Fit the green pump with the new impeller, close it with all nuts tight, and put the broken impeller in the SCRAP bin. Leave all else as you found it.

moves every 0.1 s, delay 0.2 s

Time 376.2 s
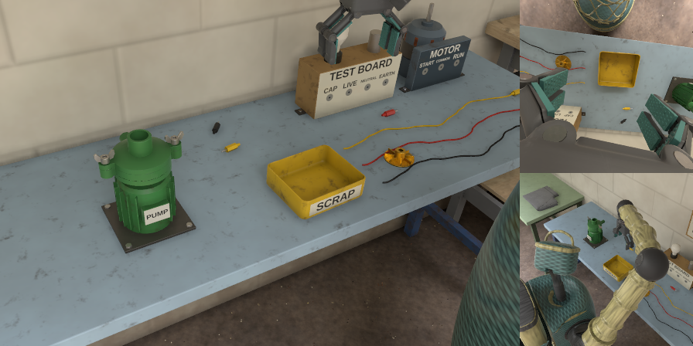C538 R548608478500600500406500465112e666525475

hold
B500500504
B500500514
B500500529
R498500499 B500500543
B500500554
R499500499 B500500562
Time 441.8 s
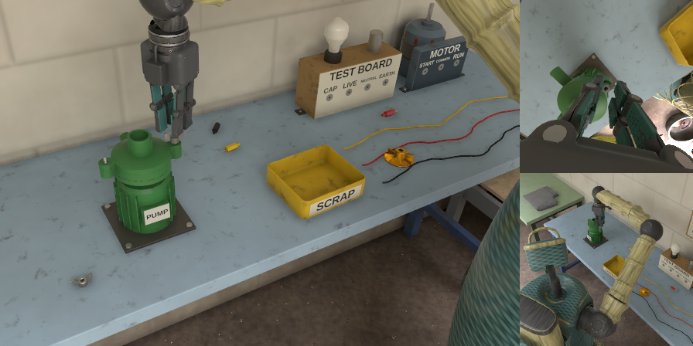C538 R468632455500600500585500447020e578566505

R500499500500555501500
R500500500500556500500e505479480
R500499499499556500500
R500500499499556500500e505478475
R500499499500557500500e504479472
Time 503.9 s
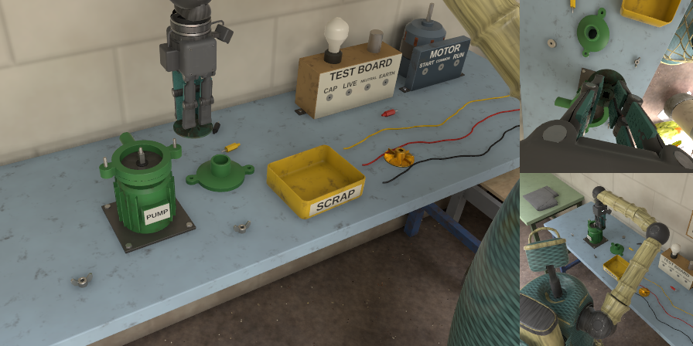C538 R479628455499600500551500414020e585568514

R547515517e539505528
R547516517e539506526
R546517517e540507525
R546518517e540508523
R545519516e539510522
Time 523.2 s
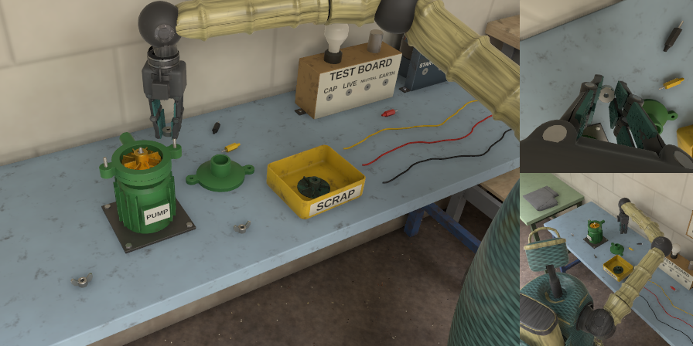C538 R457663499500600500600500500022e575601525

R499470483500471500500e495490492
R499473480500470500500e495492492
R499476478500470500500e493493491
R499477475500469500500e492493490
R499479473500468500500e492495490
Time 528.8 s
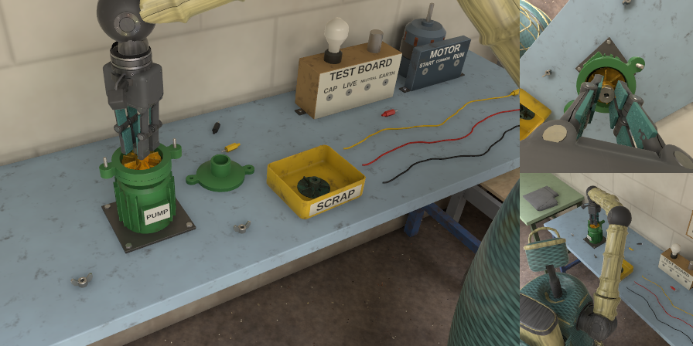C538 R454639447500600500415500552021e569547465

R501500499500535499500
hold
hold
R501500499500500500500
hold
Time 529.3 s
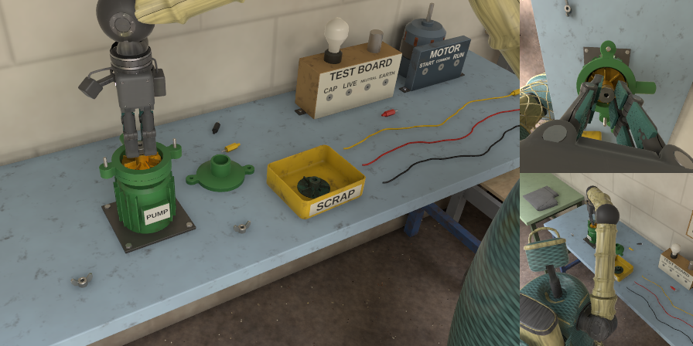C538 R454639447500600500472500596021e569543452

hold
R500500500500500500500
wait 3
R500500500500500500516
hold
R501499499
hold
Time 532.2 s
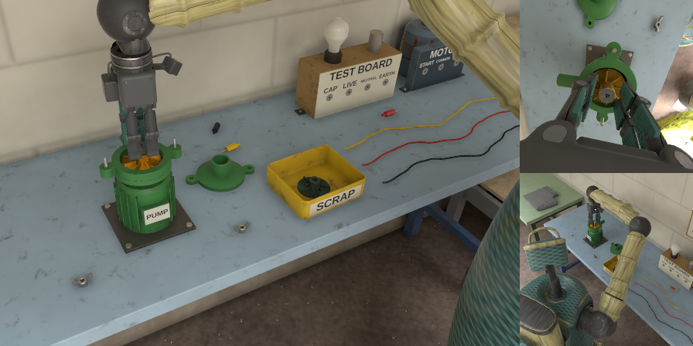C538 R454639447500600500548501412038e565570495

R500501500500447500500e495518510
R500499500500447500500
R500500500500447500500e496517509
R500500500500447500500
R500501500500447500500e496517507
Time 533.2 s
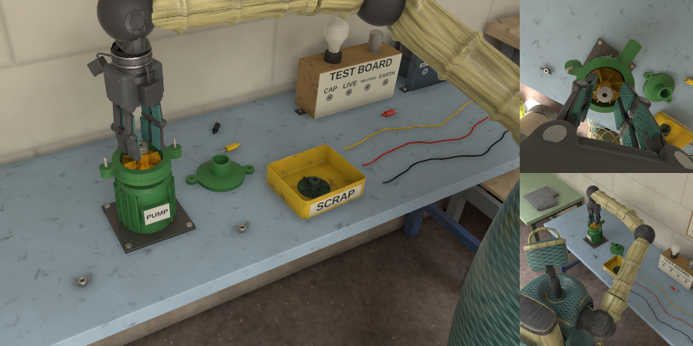C538 R454639447500600500559500581038e561588504

R500501500500450500500e496513503
R500500500500450500500
R500500500500462500500e497509502
R500500500501483500500
hold
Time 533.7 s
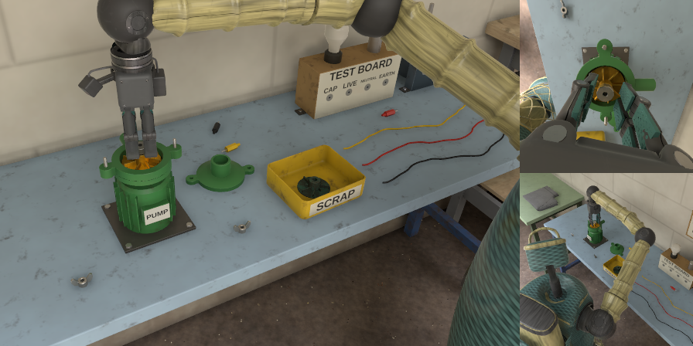C538 R454639447500600500470500595038e559595506

R500500499500500500500
R500499500
R500499500500500500474
hold
R500500498
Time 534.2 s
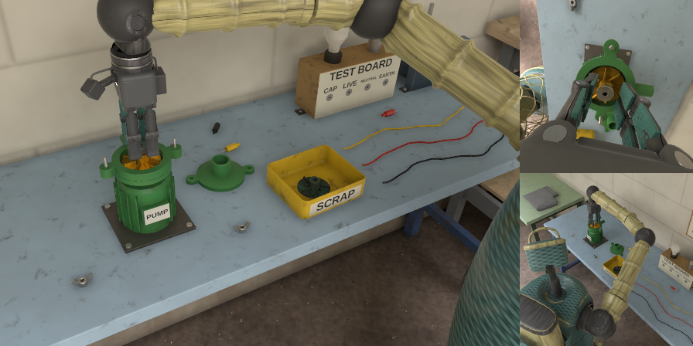C538 R454639447500600500462500593037e559596506

R500500500500514500500
R500500499500535500500e501494498
R500500500500547500500
R500500500500551500500e503489497
R500500500500551500500
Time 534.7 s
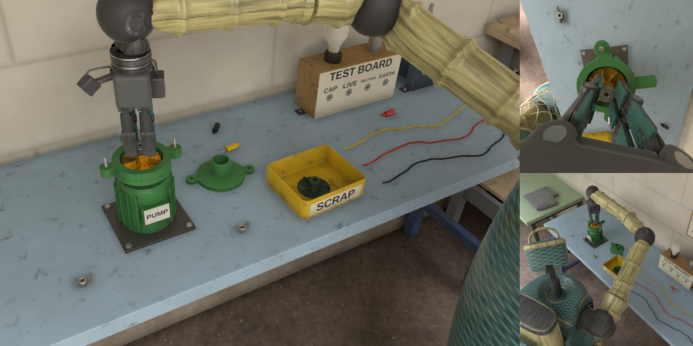C538 R454639446500600500495500600021e559594505

R500500500500551500500e504488497
R500500500500551500500
R500500500500552500500e504487496
R500500500500553500500
R500500501500553500500e504486495
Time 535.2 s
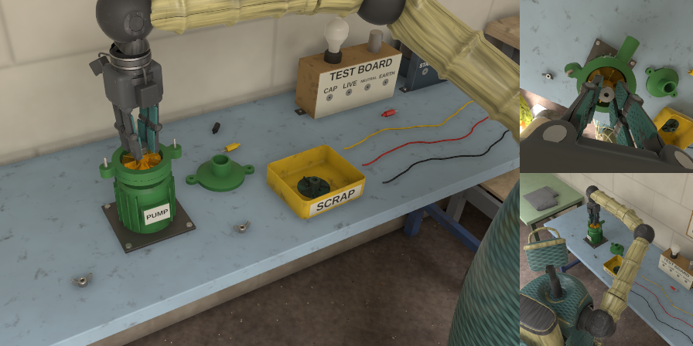C538 R454639446500600500580500560021e560587503

R500500501500553500500
R501500501500553500500e505484493
R501500500501553500500e504485492
R501500500501553500500
R501500500500553500500e505482490
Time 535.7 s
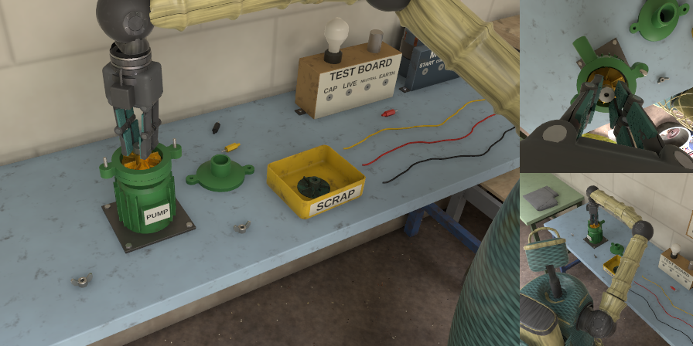C538 R454639446500600499594500465021e563579500

R501500500500553500500
R501500501500553500500e504482488
R501500500500553499500
R501500500500553499500e504482485
R501500500500554500500
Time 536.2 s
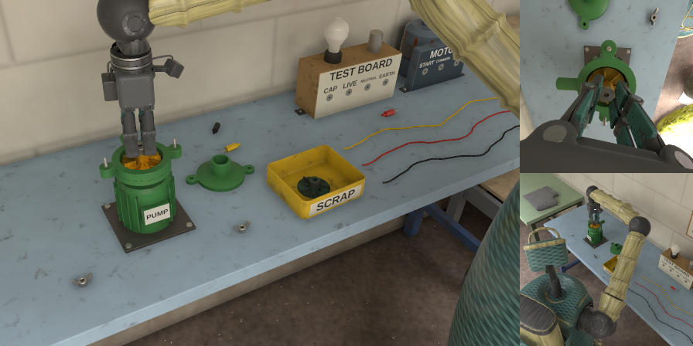C538 R454639447500600500520500402021e565570494

R501500500500555500500e504481482
R501500500500556499500
R501500500500556499500e503481478
R501500500500556500500
R501500500500556500500e503482475
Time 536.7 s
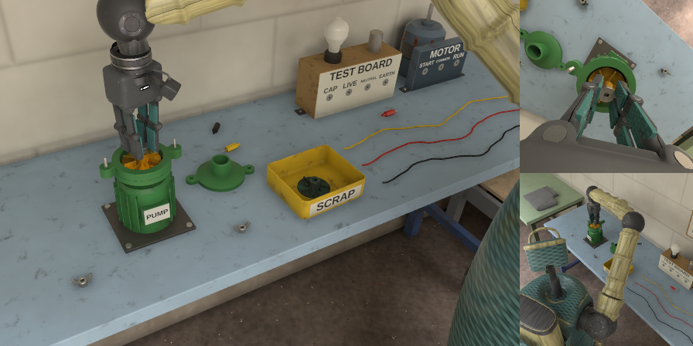C538 R454639447500600500425500434021e567560485

R501500500500556499500
R501500499500556499500e502484471
R501500499501556499500
R501500499501556499500e501485467
R501500499500556499500
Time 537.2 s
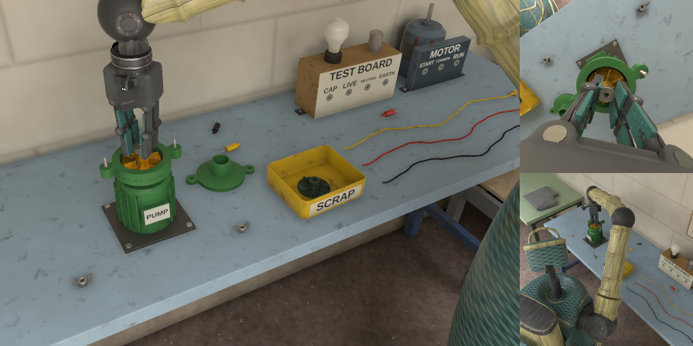C538 R454639447500600500406500533021e569550471

R501500500500556500500e500489465
R500500499500545499500
R500500499501523499500
R500500500501506500516
hold
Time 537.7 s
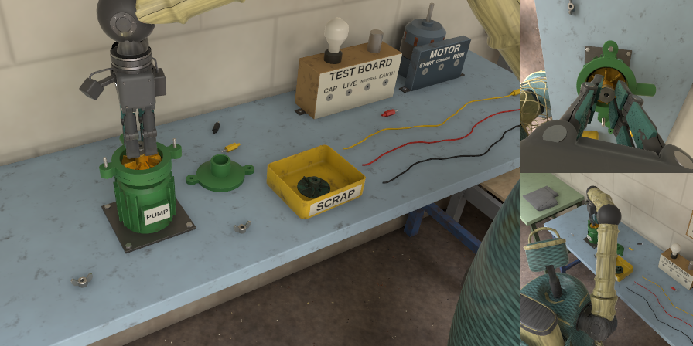C538 R454639447500600500471500596021e569544454

hold
hold
R500500499500489500500
R501500500500467500500e500506523
R501500501500450500500
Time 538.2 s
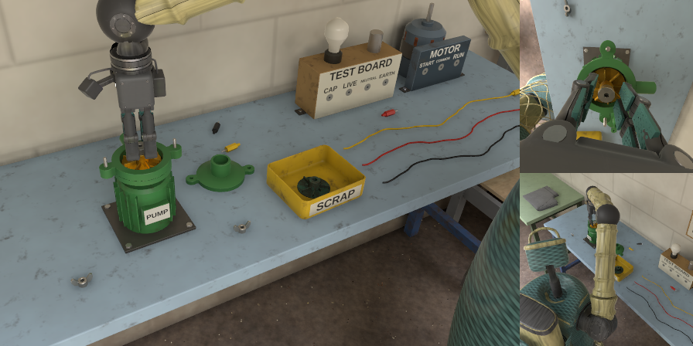C538 R454639447500600501470499595037e569543452

R500500501500445500500e498512535
R500500499500444500500
R500500500500444500500e497516532
R500500501500444500500
R500500501500445500500e496518529
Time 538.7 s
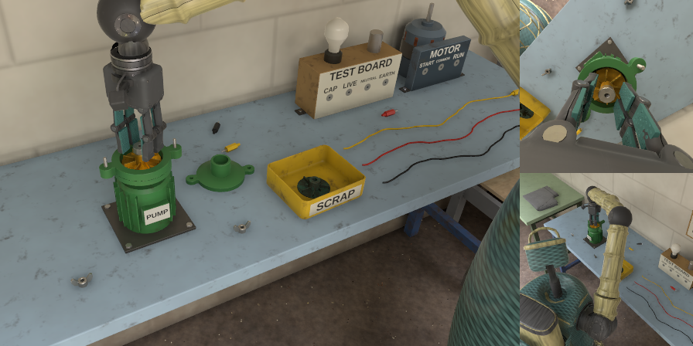C538 R454639447500600500405500531037e569548467

R500500499500445500500
R500500500500444500500e495520525
R500500500501444500500
R500500501501444500500e495520521
R500500499500445499500
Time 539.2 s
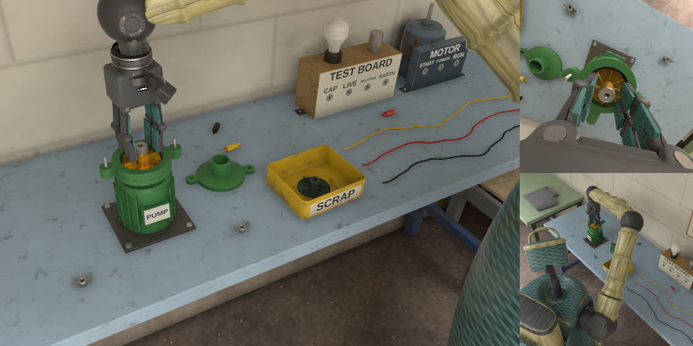C538 R454639447500600500427500432037e567558483

R500501500500446499500e495521518
R500501500500447500500
R500500500500447500500e496519515
R500499500500447500500
R500500500500447500500e496518512
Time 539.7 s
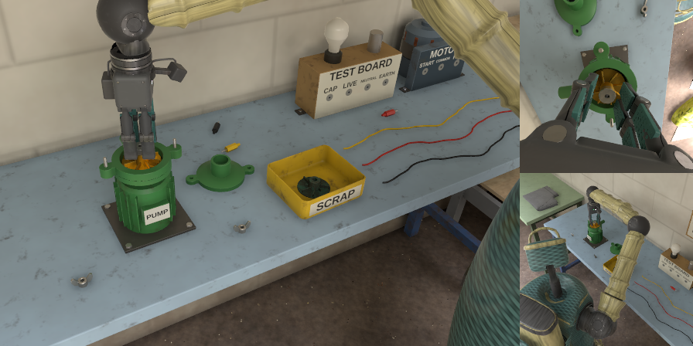C538 R454639447500600500521500402037e565568493

R500500500500447500500e495519512
R500501500500447500500
R500500500500447500500e496517509
R501500499501447500500
R500501500501447500500e496517507
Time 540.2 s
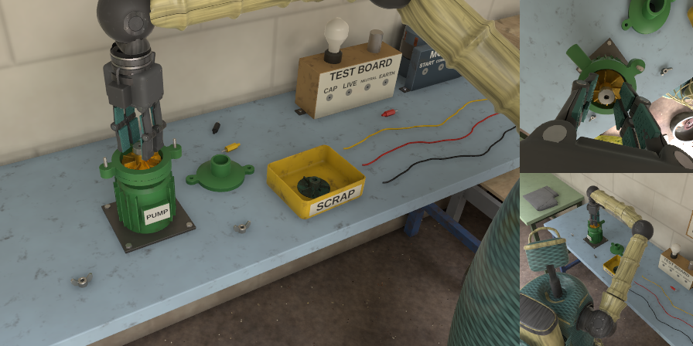C538 R454639447500600500594500466037e563578499

R500500500500447500500
R500500500500447500500e496516507
R500500500500447500500
R500501500500448500500e495514504
R500500500500449500500e496514504
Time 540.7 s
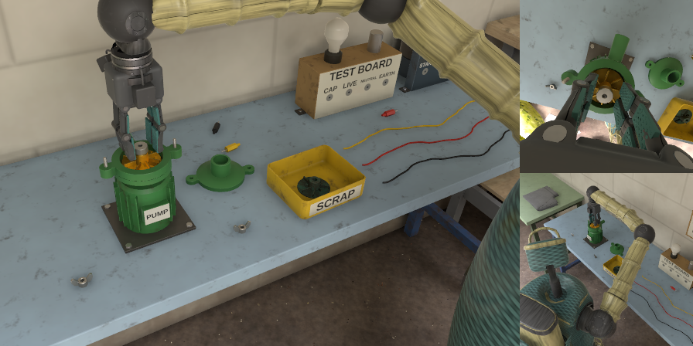C538 R454639447500600500579500562037e561587504

R500500500500450500500e496513503
R500500500501450500500e497512503
R500500500501449500500
R501500500500456500500e496510502
R500499499500475500500
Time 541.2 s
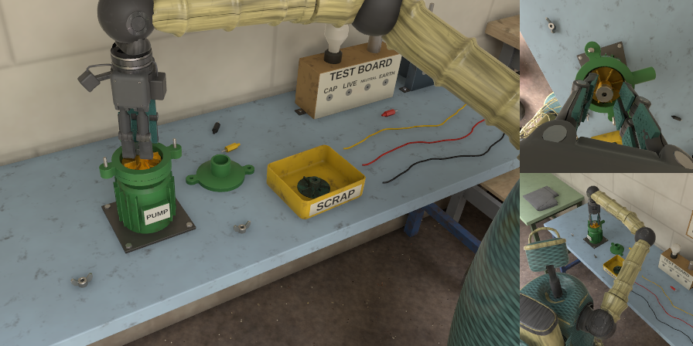C538 R454639447500600500493500600037e559594506

R500500500500492500500
hold
hold
R500500499500500500474
R500500497500504500500
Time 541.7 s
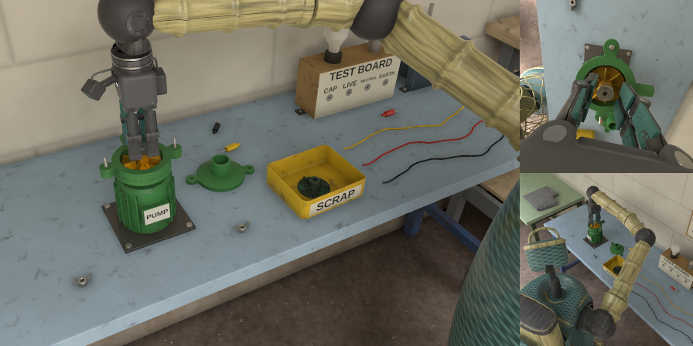C538 R454639447500600500462500592037e559597506

R500500497500522500500
R500500499500541500500e501492497
R500500500500549500500
R500500500500551500500e503489497
R500500500500551500500
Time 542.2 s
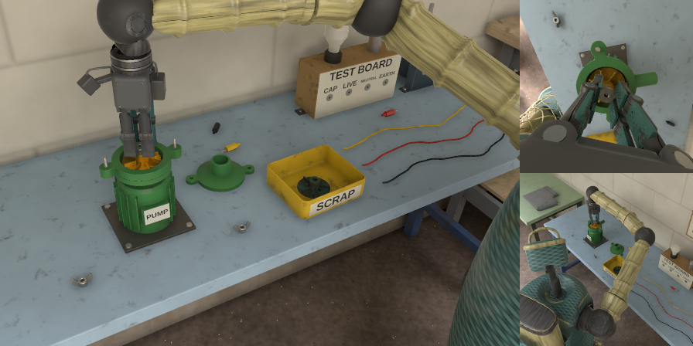C538 R454639446500600500503500600021e559594505

R500500500500551500500e504488497
R500500500500551500500
R500500500500551500500e504488496
R500500501500551500500
R500500501500552500500e504486495
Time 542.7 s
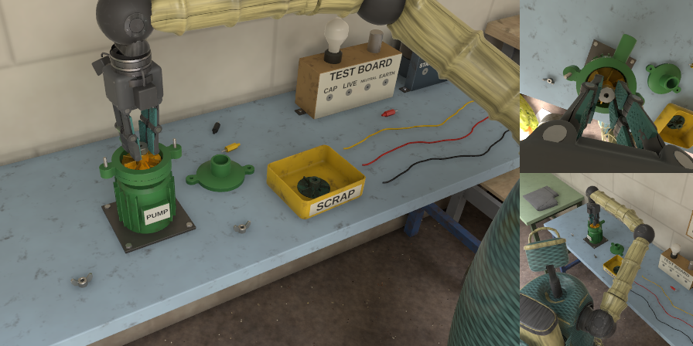C538 R454639446500600500584500554021e560587503

R500500501500553500500
R501500501500553500500e505484494
R501500501500553500500
R501500501500553500500e505484492
R501500500501553500500
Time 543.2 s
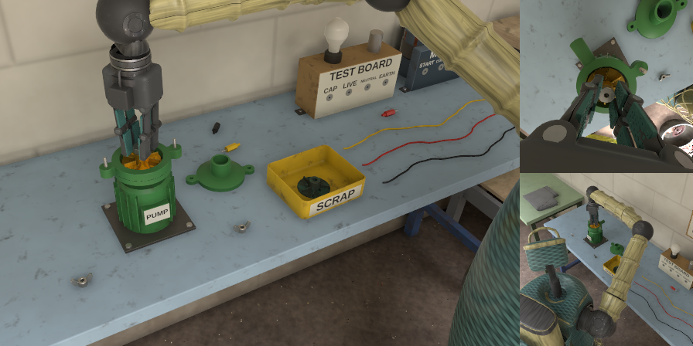C538 R454639446500600500591500459021e562580500

R501500500501554500500e504483489
R501500500500554500500
R501500501500553500500e504482486
R501500500500553499500
R501500500500554499500e504481483
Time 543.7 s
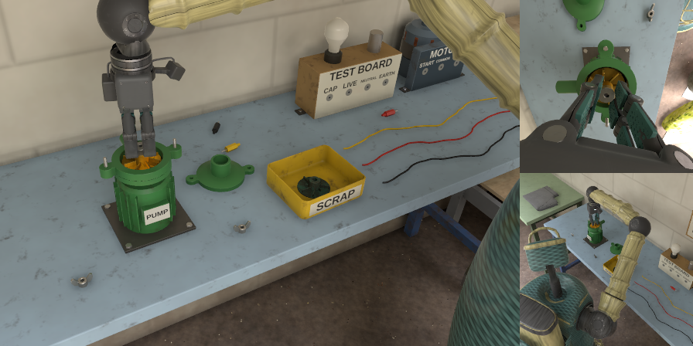C538 R454640447500600500513500401021e565570494

R501500500500555499500
R501500500500556499500e504481480
R501500500500556500500
R501500500500556500500e504481477
R501500500500556499500
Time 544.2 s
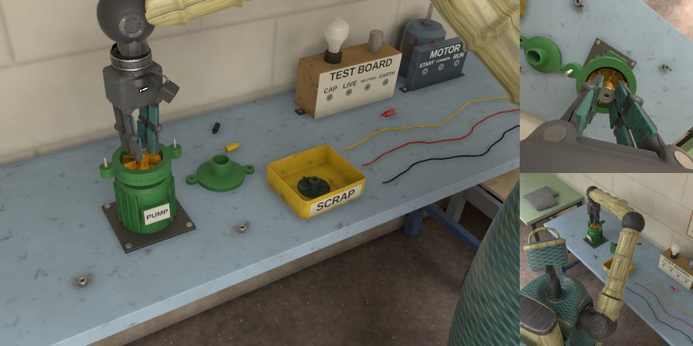C538 R454640447500600500421500439021e567560485

R501500500500556499500e502483473
R501500500501555499500
R501500500501556499500e502484469
R501500499501556499500
R500500499500556499500e501487466
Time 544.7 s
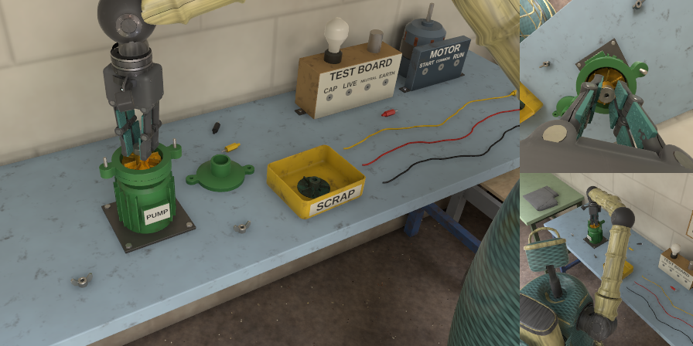C538 R454640447500600500408500539021e569550471

R500500499500555499500
R500500500500538499500e500493475
R500500500501516500516
hold
hold
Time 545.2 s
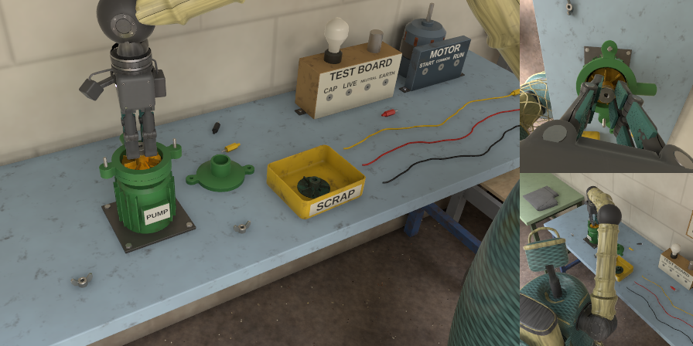C538 R454640447500600500471500596021e569544455

hold
hold
R501500500500483500500e500504513
R501500500500460500500
R500500501500447499500e499512534
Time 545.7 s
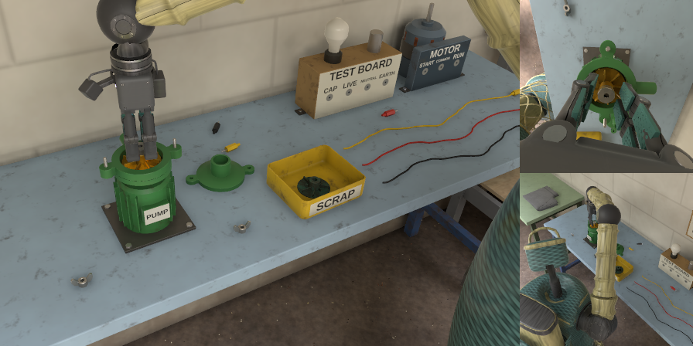C538 R454640447500600501469499595037e569543453

R500499500500444499500
R500500500500444500500e498515533
R500500500500445500500
R500500501500445500500e497518530
R500500500500444500500
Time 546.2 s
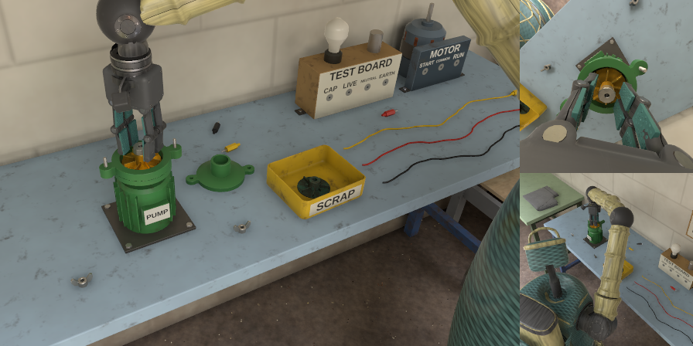C538 R454640447500600501403500525037e568549470

R500500500500444500500e496519526
R500500500500445500500
R500500500500444499500e495520522
R500500500500444500500
R500501500500445500500e496520519
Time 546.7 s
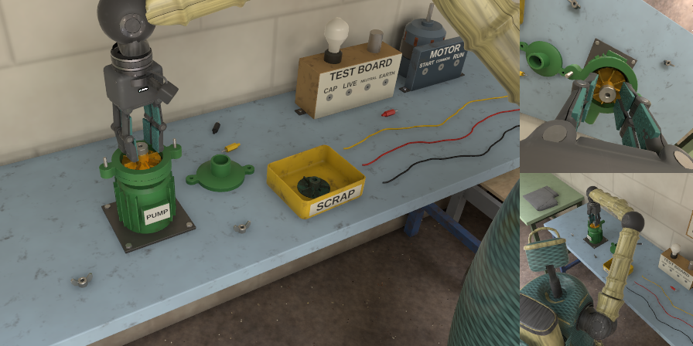C538 R454640447500600500431500428037e567559484

R501500500500447500500
R500500500500447500500e495520515
R500500500500447500500
R500501500500447500500e495519512
R500500500501447500500e495518511
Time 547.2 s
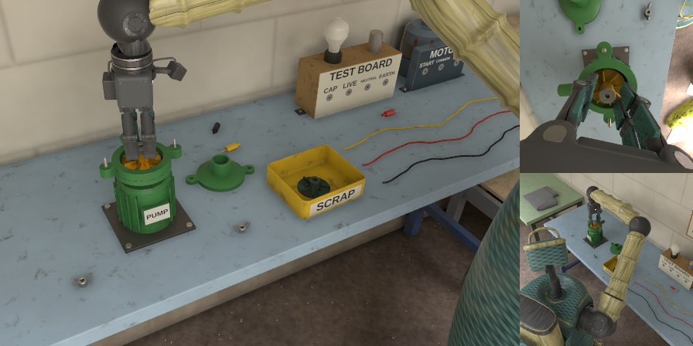C538 R454639447500600500527500404037e565570494

R500500500501447500500
R500500500500447500500e495517509
R500500500500447499500
R500501500500447500500e495518508
R500500499500447500500
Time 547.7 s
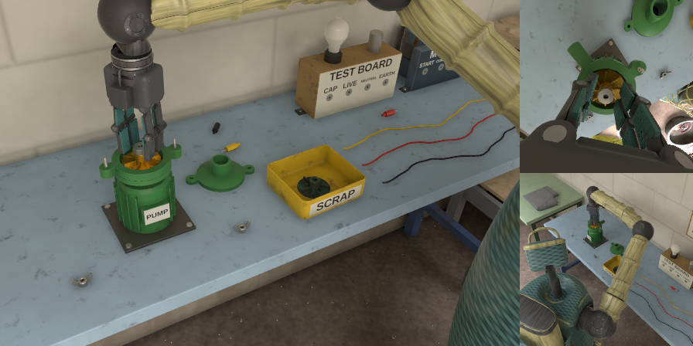C538 R454639447500600500596500472037e563579500

R500500500500448500500e496515506
R500500500501449500500e496515506
R500501499500449500500
R500500499500449500500e497513504
R500500500500450500500
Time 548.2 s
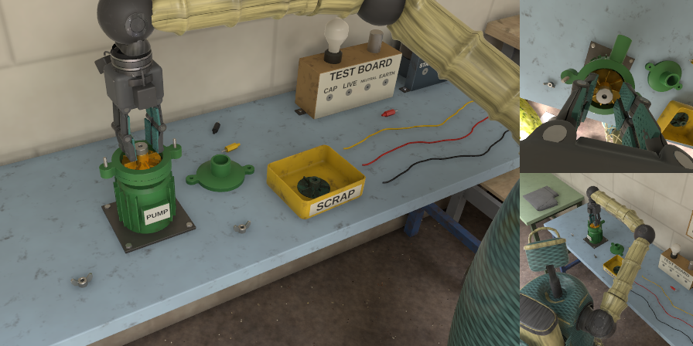C538 R454640447500600500576500565037e561588504

R501500500500449500500e497513504
R500499500500449500500
R500500500500450500500e496512502
R500500500501459500500
R500501500500479500500
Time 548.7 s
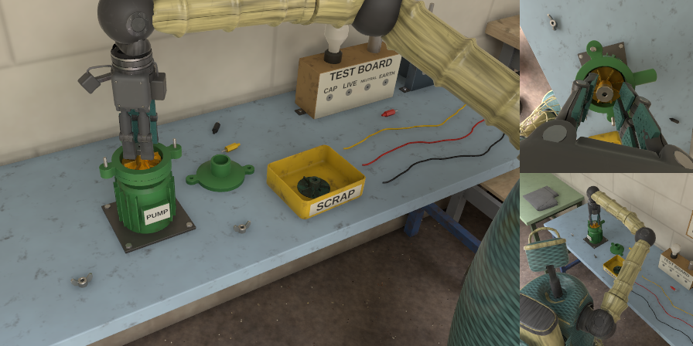C538 R454639447500600500490500599037e559594506

hold
R500500500500500500500
hold
R500499499500500500474
R500499498
R500499498500510500500e499500499
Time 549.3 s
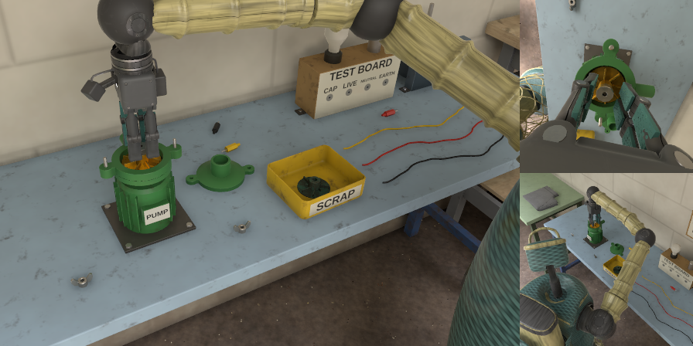C538 R454640447500600500462500593038e559597506

R500500500500531500500
R500500500500546500500e502491498
R500500500500551500500
R500500500500551500500e503488497
R500500500500551500500e503489497
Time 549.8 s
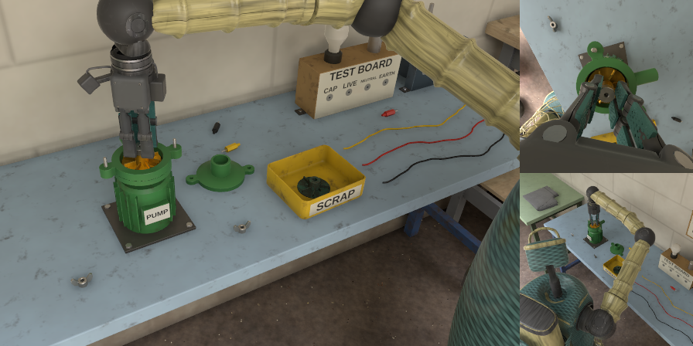C538 R454640446500600500511500599022e559595506

R500500501500551500500e503488496
R500500501500552500500e502487495
R500500501500552500500
R500500501500551500500e503485494
R500500501500551500500e503487495
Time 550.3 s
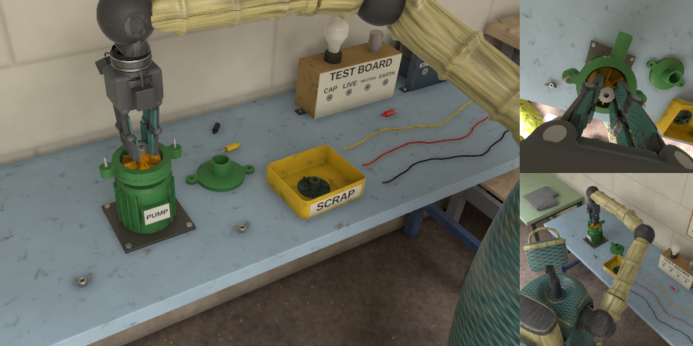C538 R454640446500600500589500546022e560588504

R500500501500552500500
R500500501500553500500e504484492
R501500501501554500500e504485492
R501500501500554500500
R501500501500553500500e504481489
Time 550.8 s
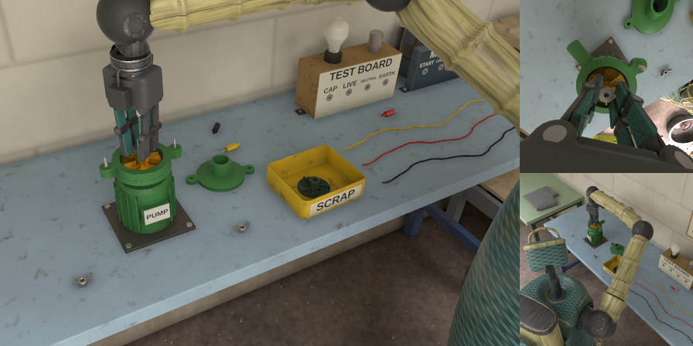C538 R454640446500600500587500451022e562580500

R501500501500553500500e503482488
R501500501500554499500e504482487
R501500501500554499500e504482486
R501500501500554499500
R501500500500555499500e504481483
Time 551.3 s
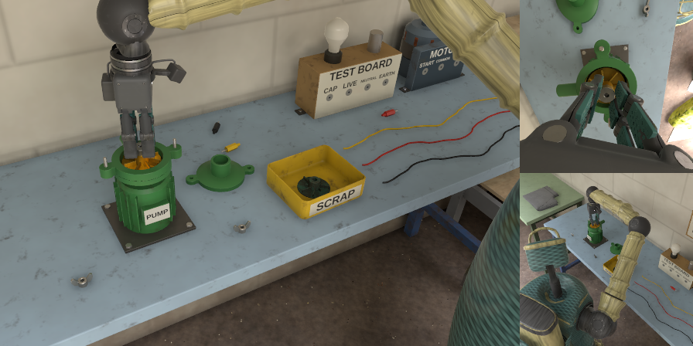C538 R454640447500600500504500400022e565570494

R501500500500556500500
R501500500500556500500e504481480
R501500500500557500500
R501500500500557500500e504481476
R501500500500556500500
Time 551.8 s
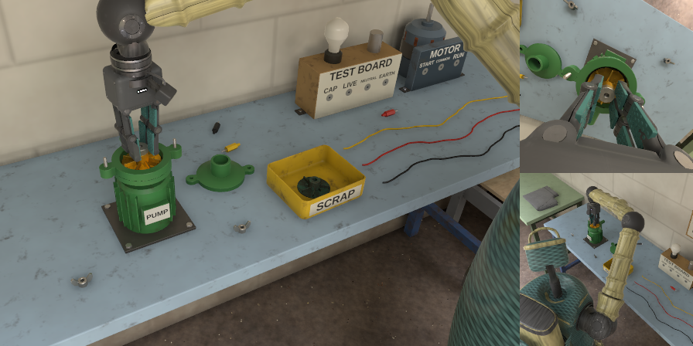C538 R454640447500600500415500447022e567560484

R501500500500556500500e503482473
R501500500500554500500
R500500500500541500500
R500500499500526500500e500493485
R500500499500519500500
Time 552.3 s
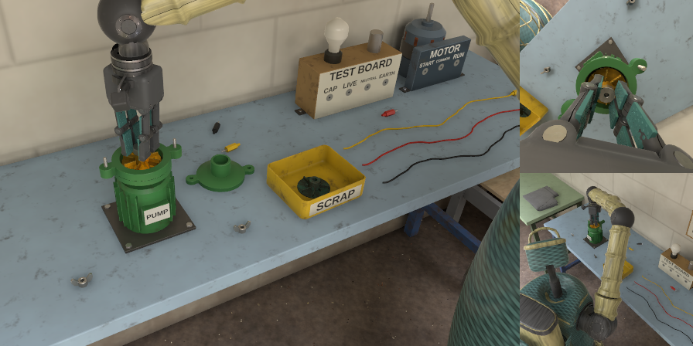C538 R454640447500600500411500546022e568550470

R500500500500518500500
R500500500500519500500e500497490
R500500499500519499500
R500500499500518500500
R500500499500518500500
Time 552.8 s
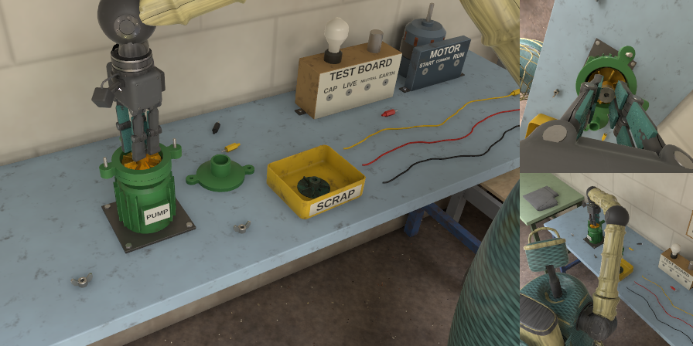C538 R454640447500600500434500576022e569547464

R500500500500514500500
R500500500500509500500e499499496
R500500500500507500500
R500500500500507500500
R500500500500508500500
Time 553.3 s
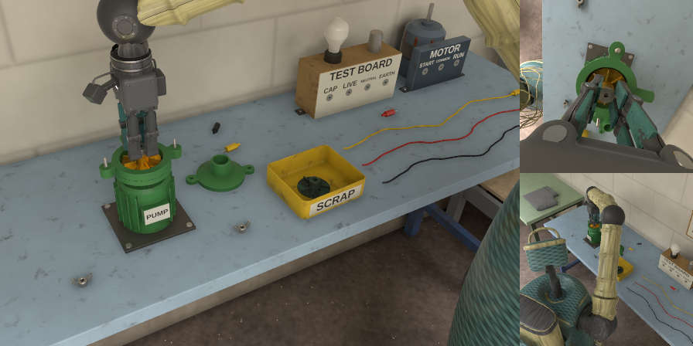C538 R454640447500600500454500589021e569545459

R500500500500499500500
hold
hold
hold
hold
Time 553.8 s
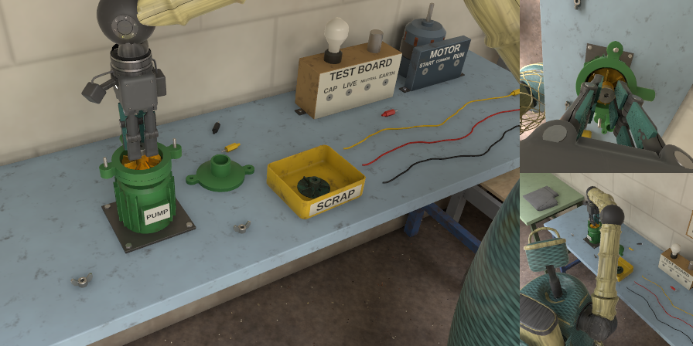C538 R454640447500600500457500590021e569545458

R500500500500499500516
R500498500500499500540
R501490500500499500540
R502481501500499500540
R506475506500500500540
R512472512500501501540e515489509
R518487519500501500540e518489514
R521497525e520489516
R527498530500501500500e524487519
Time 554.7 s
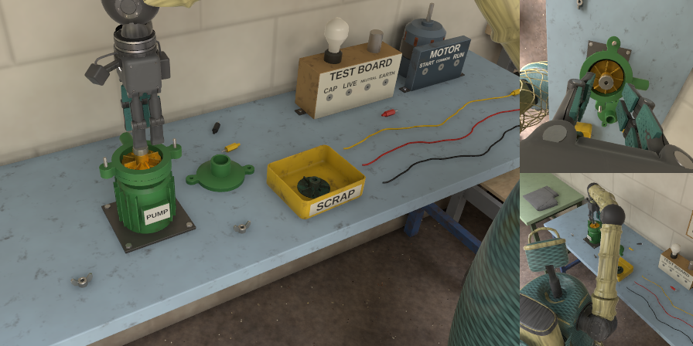C538 R457632449500600500457500590059e573541459

R531497533500502500500e527487520
R528501531500502500500e523490518
R522504525500502499500e519493515
R519506521e514495513
R518509520501501500500e513496511
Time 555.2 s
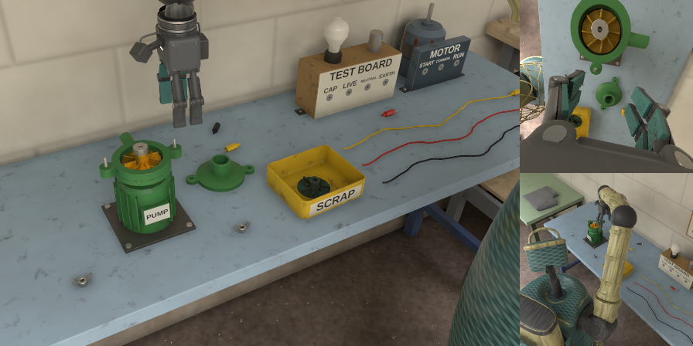C538 R471631465499600500460500591074e586535469

R517512519500502500500
R515514516
R512517514
R511520512501501500500
R509525510501502500500e497499494
